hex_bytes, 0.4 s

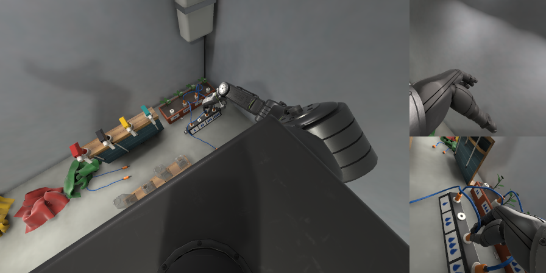R 15 709 490, -2 99 -10, -99 -1 17, 0, tips 13 32 105, 19 45 106, 5 38 53, -8 36 47, -18 35 43. L -447 73 101, 3 30 95, 100 3 -5, 81, tips 13 10 103, 18 -89 104, 3 -89 105, -11 -90 102, -24 -88 86. Base. Head -34 66. Camera 784, 0 91 41, 100 0 0

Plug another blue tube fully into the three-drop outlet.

80F7F08047FC7F7800FFF7ED7B281F7EF84C82A8007F981C8027F18158097F380C8018117E28028088060008008008008008008008008008008008008008008008007FD8007FD800800
